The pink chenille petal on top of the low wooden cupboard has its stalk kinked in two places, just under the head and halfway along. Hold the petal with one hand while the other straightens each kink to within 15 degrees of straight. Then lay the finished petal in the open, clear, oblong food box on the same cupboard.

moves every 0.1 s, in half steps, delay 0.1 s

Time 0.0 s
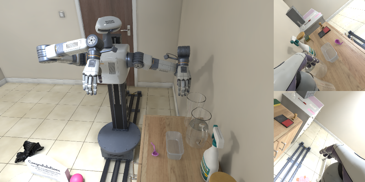C532 R446608437500600500491500400096t515488623i521606624m504606625r487607622l472604602e369579480 L560632470500600500509500600096t515512623i521394624m504394625r487393622l472396602e580640551

hold
R500494500 L500496500
R500482500e500482500 L500482500e500482500
R500466500e500464500 L500464500e500464500
R500452500e500452500 L500450500e501452498
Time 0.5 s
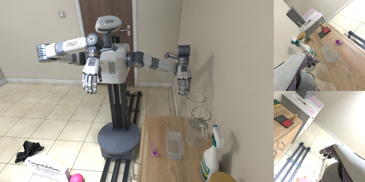C532 R446606437500600500491500400096t515488623i521606624m504606625r487607622l472604602e369578480 L560630469500600500509500600096t515512623i521394624m504394625r487393622l472396602e580639551

R500444500e502450501 L499444502e502448494
R500446500e502452501 L500448500e501450496
R500454500e500454500 L500454500e500454500
R500458500e500456500 L500458500e499456502
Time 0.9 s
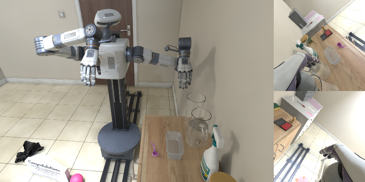C532 R446594437500600500491500400096t515488623i521606624m504606625r487607622l472604602e369566480 L560618470500600500509500600096t515512623i521394624m504394625r487393622l472396602e580626550

R500458500e500456500 L500458500e499456502
R500468500e498462499 L500468500e498462506
R500484500e497478497 L500484500e498480506
hold
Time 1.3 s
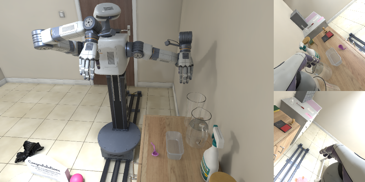C532 R446587437500600500491500400096t515488623i521606624m504606625r487607622l472604602e369559480 L560611470500600500509500600096t515512623i521394624m504394625r487393622l472396602e580619551

hold
hold
hold
hold
hold
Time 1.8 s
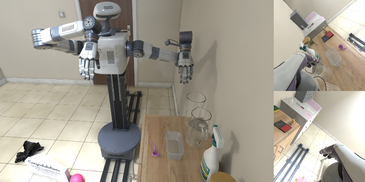C532 R446587437500600500491500400096t515488623i521606624m504606625r487607622l472604602e369558480 L560611470500600500509500600096t515512623i521394624m504394625r487393622l472396602e580619551

Li498500500m500512501r500507501l500501500
R500500500 Li496500500m500543488r500533498l502518507
Li495500500m501558464r502561474l505549500
Lm502542455r502553453l507562474
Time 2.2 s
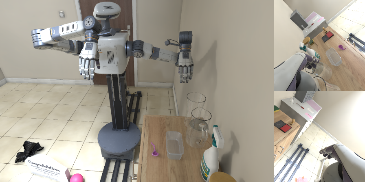C532 R446587437500600500491500400096t515488623i521606624m504606625r487607622l472604602e369558480 L560611470500600500509500600093t515512623i519394624m504413624r487406623l472401605e580619551

Li498500500m502518467r504528453l505542454
Lm501504486r502506474
Lm500502493r500501492l500499483
Lr500500495l501499493
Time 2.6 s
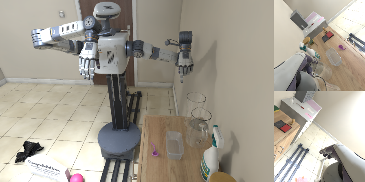C532 R446587437500600500491500400096t515488623i521606624m504606625r487607622l472604602e369558480 L560611470500600500509500600071t515512623i515395624m506456578r490460570l478462565e580619551

Rm500499500 Lm500500497
Ri498500500m500488501r500494501l500499500 Lr500500498
Ri496500500m500457488r500467498l502482507 Lr500500499
Ri495500500m502443464r502439474l505451500
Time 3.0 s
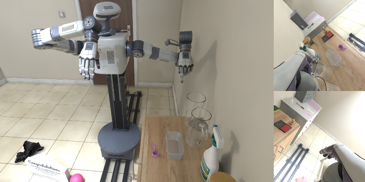C532 R446587437500600500491500400096t515488623i521606624m504603626r487605622l472604602e369558480 L560611470500600500509500600071t515512623i515394624m506456574r490460567l479461560e580619551

Rm502458455r502446453l507438474
Ri498500500m502482467r504472453l505458454
Rl503486462
Rm500498493r500499492l500501483
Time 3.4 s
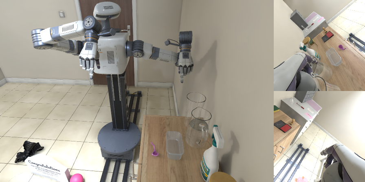C532 R446587437500600500491500400072t515488623i516605624m506544580r490540574l478537571e369558480 L560611470500600500509500600072t515512623i515394624m506456574r490460566l479461560e580619551

Rr500500498l500501494
R499506504500498500500t500510501i500490501m500500497r500501496 L492494493t500490502i500510502
R494516511501496498500t500512501i500489501l501500498 L475484480504498499500t500488502i500511502
R489530517501492496500t500514501i500486501 L453470464508498496500t500487501i500514501
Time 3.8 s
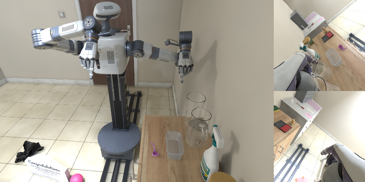C532 R446588438500600500492500400062t515494624i515599625m506543575r490540568l478539561e367559480 L559611469500600500509500600063t515507624i515401625m506456574r490460566l479461560e580616549

R483544524502486494500t500512500i500487500 L433460450512498496500t500490500i500511500
R479556529502484494500t500513500i500487500 L418458445515496495500t500491499i500510499
R480566533502482494500t500512500i500488500 L409460446515496495500t500491500i500510500
R481576536502482494500t500511500i500488500 L406466453515496495500t500490500i500512500
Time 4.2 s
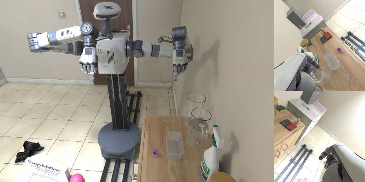C532 R443596442503600501500501400041t515508624i515584625m506543574r490541567l479539560e361564480 L548604460503600508507492599044t515494625i515414626m506456574r490460566l479461560e583601539

R480586537501480492500t500510500i500488500 L405474464517496495500t500489500i500512500
R480594537501478492500t500509500i500493500 L404484472517494493500t500491500i500512500e466400422
R481600534503478492500t500509500i500495500 L404496483517494493500t500491500i500511500e463420427
R483604530503478492500t500501499i500496499 L408508495517496493500t500490500i500505500
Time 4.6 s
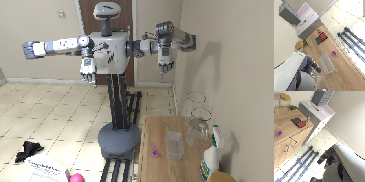C532 R440613450508600502514501401021t515521625i516570625m506543574r490541566l479539560e349576481 L528598453507598520503480598024t515482625i515429626m506456574r490460566l479461560e579578523

R486602527503480492500t501512497i502484496m500500498r500500498l500500498 L416520508517496495500t500498499i500503499
R488604528503480492500t500504499i500496499m501500500r500500499l500500499 L421530518517496495500t501487497i502515496m500500498r500499498l500500499
R489604526502482494500t501514497i501490497m500500498r500500498l500500498 L426538529517496495500t500498499i500502499m501500500r500500499l499500500
R489606524500482494500t500498501i499504502m500500501r500500501l500500501 L430546536517496495500t501487497i501510497m500500499r500500498l500500499
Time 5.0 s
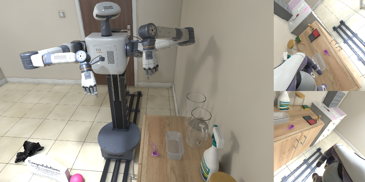C532 R437634456512599505529502404006t516530623i517559623m506543573r490540565l479539559e340590484 L510602454510594532499468595010t515473624i516439624m506456574r490460566l479461559e571565511

R491606520501482492500t500506499i500494499m500500499r500500499l500500499 L435552545516496497500t499502501i498493502m500500501r500500501l500500501e469484461
R492606516503482492500t499492502i498508502m500500502r500500501l500500501 L439560550514496497500t500497500i500502500m499500500r500499500l501500500
R495604515502484494500 L444564556514496497500t499505502i499493502m500500501r500500501l500500501
R495596515499486496500i499508502 L450562556512496496500
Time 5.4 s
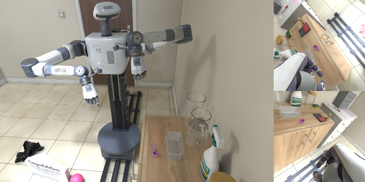C532 R435659460516598509542501409006t515531623i516561624m506543574r490540565l478539559e333608490 L495614465513589544495457590003t516467623i516441624m506456574r490459565l479461559e562560501

R494574511499490496500 L462550546510498497500
R496548505501494496500 L478532530507498498500t500501500
R499522502 L493516514
hold
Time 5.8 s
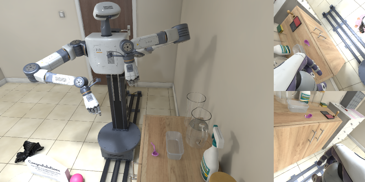C532 R434672462518598510548500412013t515527624i515566626m506543575r490540566l478539559e331614493 L488622473514586549492452587008t515470624i515437625m506456574r490460566l478461560e559558497

hold
hold
hold
B503500504
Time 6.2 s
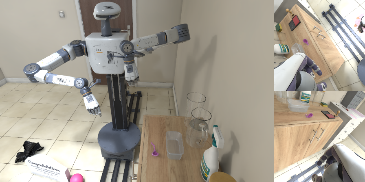C532 R434673463518598510548500412013t515527624i515566626m506543575r490540566l478539559e331614493 L488623474514586550492451587009t515470624i515437625m506456574r490460566l478461560e559558497

B508500512
L501500498 B514500522
B520500532
B526499541
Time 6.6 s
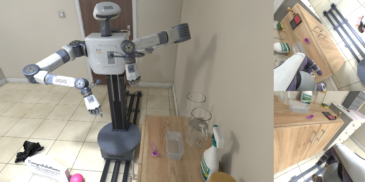C532 R438673459518598511552500415013t515527624i515566626m506543575r490540566l478539559e335614481 L492623472511586550488451587009t515470624i515437625m506456574r490460566l478461560e562558499

B532498549
B538497556
B542495563
B547492570
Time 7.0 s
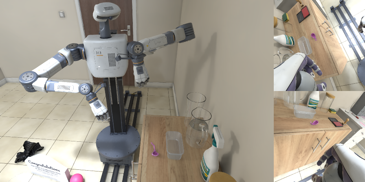C532 R453673445516598514564500423013t515527624i515566626m506543575r490540566l478539559e349614450 L504623466504586551475451584009t515470624i515437625m506456574r490460566l478461560e570558503

B551489575
B553485577
R500500500 B555481582
B555478583
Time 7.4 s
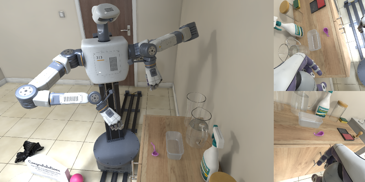C532 R474673427512598517580500440013t515527624i515566626m506543575r490540566l478539559e371614408 L519623459492586551457451576009t515470624i515437625m506456574r490460566l478461560e574558510

B554475583
B552471583
B549468582
B545467580
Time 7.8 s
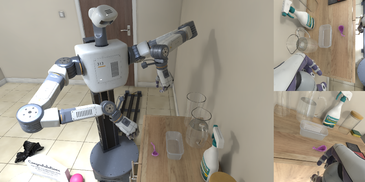C532 R493673415508598519591501458013t515527624i515566626m506543575r490540566l478539559e392614378 L530623455481586548442451565009t515470624i515437625m506456574r490460566l478461560e573558516

B539468574
B534469568
R501498504498500499500 B530470563
L499500502 B524472556
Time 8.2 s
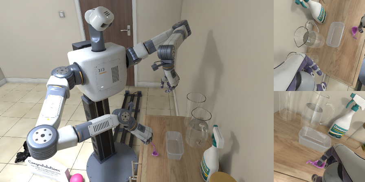C532 R509673407504598521598501479013t515527624i515566626m506543575r490540566l478539559e419614349 L536623454471586543429451551009t515470624i515437625m506456574r490460566l478461560e565558524

B519475549
B515479541
B511484531
B508489522
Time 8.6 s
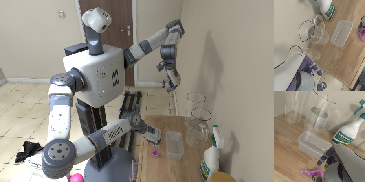C532 R519673404501598521600500495013t515527624i515566626m506543575r490540566l478539559e440614332 L538623456465586538422451539009t515470624i515437625m506456574r490460566l478461560e555558529

B504494512
hold
hold
hold
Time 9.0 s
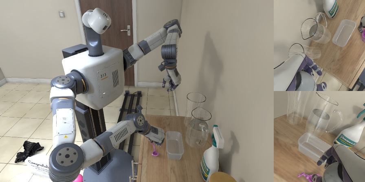C532 R521673404500598521600500498013t515527624i515566626m506543575r490540566l478539559e443614331 L538623456464586536421451536009t515470624i515437625m506456574r490460566l478461560e553558529

hold
hold
hold
hold
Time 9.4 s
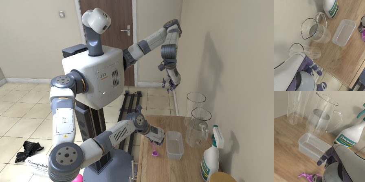C532 R521673405500598521600500498013t515527624i515566626m506543575r490540566l478539559e443614331 L538623457464586536421451536009t515470624i515437625m506456574r490460566l478461560e553558529

hold
hold
hold
R500522500
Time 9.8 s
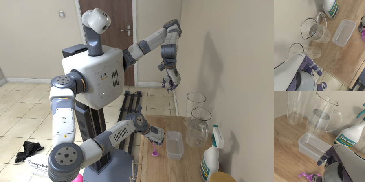C532 R521673405500598521600500498013t515527624i515566626m506543575r490540566l478539559e443614331 L538623457464586536421451536009t515470624i515437625m506456574r490460566l478461560e553558529

R500544500500498500500
R499560502
R500564500
R500566500
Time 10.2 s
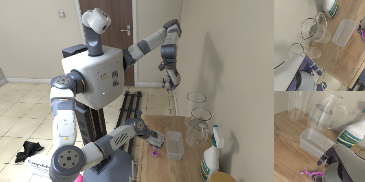C532 R521684405500598521600500499013t515527624i515566626m506543575r490540566l478539559e443621332 L538623457464586536421451536009t515470624i515437625m506456574r490460566l478461560e553558529

R500564500
R500546500
R498528499
R500512500
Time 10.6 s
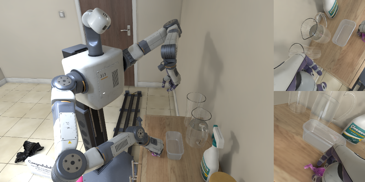C532 R521693405500598521600500499013t515526624i515566626m506543575r490540566l478539559e442626334 L538623457464586536421451536009t515470624i515437625m506456574r490460566l478461560e553558529

R498508499
hold
hold
R500504500t500504500i500495500
R500502500
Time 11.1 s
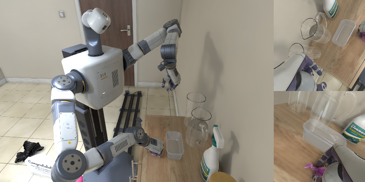C532 R521693405500598521600500499013t515527624i515566626m506543575r490540566l478539559e442626334 L538623457464586536421451536009t515470624i515437625m506456574r490460566l478461560e553558529

Rt500504500i500494500
R498502499t500504500i501493499
Ri501493499
Rt500503500i501494500
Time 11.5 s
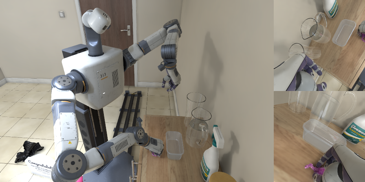C532 R521693405500598521600500499004t515532624i516559625m506543575r490540566l478539559e442626334 L538623457464586536421451536009t515470624i515437625m506456574r490460566l478461560e553558529

Rt500504500i500499500
Rt500505499i501494498m500500499r500500499
Rt501513496i502487495m500500497r500500497l501501498
Rt502519493i503482492
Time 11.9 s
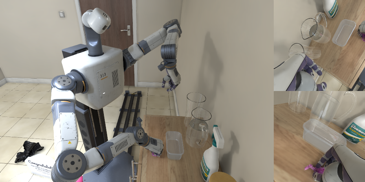C532 R521693405500598521600500499001t515534624i516556625m506543574r490540565l479539559e442626334 L538623457464586536421451536009t515470624i515437625m506456574r490460566l478461560e553558529

Rm500500497r500500497l501501497
Rt502519493i504482492m500500497r500500497
Rt501513496i502488496m500500497l500500498
R500498500t501507498i499493498m500500497r500500497l500500498
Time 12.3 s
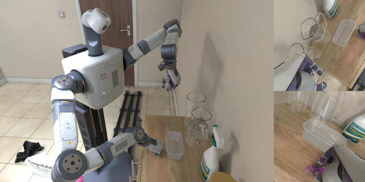C532 R521693405500598521600500499000t514536623i523554625m506544570r490540561l479540555e442626334 L538623457464586536421451536009t515470624i515437625m506456574r490460566l478461560e553558529

R501482503i495493497m500500497l500500498 L499502496
R501466504502500501500t503506498i499492497m500500497r500501497l500501498 L498502493
R501460509512504509500m500500497r500501497l500501498 L499502491
R505464510522506516500 L498502493
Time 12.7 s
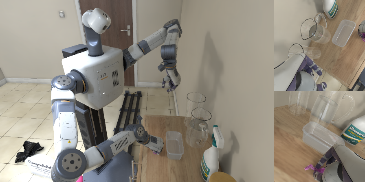C532 R521689405500598522600501499000t515535624i516555625m506544566r490541558l478541553e442625334 L538623456464586537421451536009t515470624i515437625m506456574r490460566l478461560e553558529

R507466511526508522500i501493498m500500497r500501498l500501498 L500504494
R507470511528510523500 L499504496
R505472515529510525500 L499502496502500501500
R505472517530508523500m500501499r499501500 L498502495
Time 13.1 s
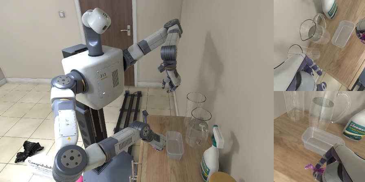C532 R521682408487591540598517494000t516535624i516555625m507544563r490542556l478542551e445619333 L538624454464586537421451536009t515470624i515437625m506456574r490460566l478461560e554558527

R506470519530508523500 L499502496
R505470521530510523500 L499502496499500502500
R506470524531510526500 L499502496
R504470525529508525500 L499502496
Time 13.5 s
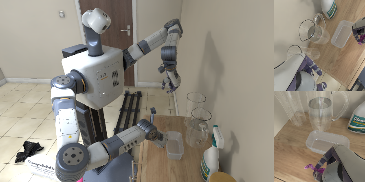C532 R522675413476577559594535493000t516535624i516555625m507545563r490543556l478542551e447617333 L537624453463585537421450536009t515470624i515437625m506456574r490460566l478461560e554557526

R504468529530510523500 L500502494
R506468532530510523500 L498502493
R505468534530510523500 L498502495
R504468536529508525500e516510510 L499502496
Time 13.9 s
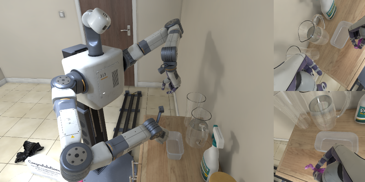C532 R523667421468555577584554497000t516535624i516555625m507545563r490543556l478542551e450619335 L537625452463585537421450536009t515470624i515437625m506456574r490460566l478461560e554557524

R505466540530508523500e517512512 L499502496
R507466541530510523500e515514512 L499502496
R505466544530510523500 L499502496
R505466546530510523500 L498502495502500501500
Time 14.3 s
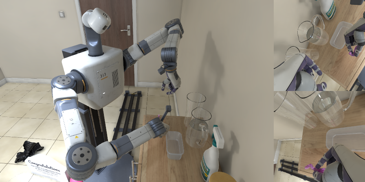C532 R524659430466531589574567504000t516535624i516555625m507545563r490543556l478542551e454622337 L537625451463585537421450536009t515470624i515437625m506456574r490460566l478461560e555557523

R506464549530508523500 L498502495
R505462551530508523500 L500502494
R504460554531510526500 L500502494
R505460557529510525500 L499502496
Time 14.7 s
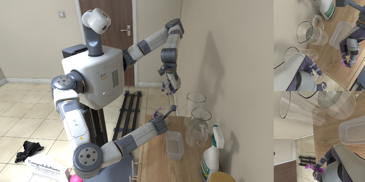C532 R525651439468509594564576514000t516535624i516555625m507545563r490543556l478542551e456625340 L537625450463585538422449536009t515470624i515437625m506456574r490460566l478461560e555556521

R506460560530510523500 L499502496
R504462559528510523500 L499502496
R503468550525508520500
R504476537518506515500 L499500497
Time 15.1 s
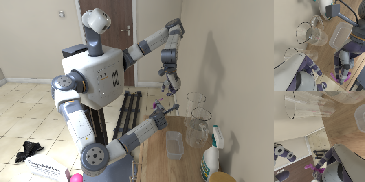C532 R526642453476483596551582527000t516535624i516555625m507545563r490543556l478542551e461632346 L537626449463585538422449536009t515470624i515437625m506456574r490460566l478461560e555556520

R501486522
R500494506504502501500
R500500500
hold
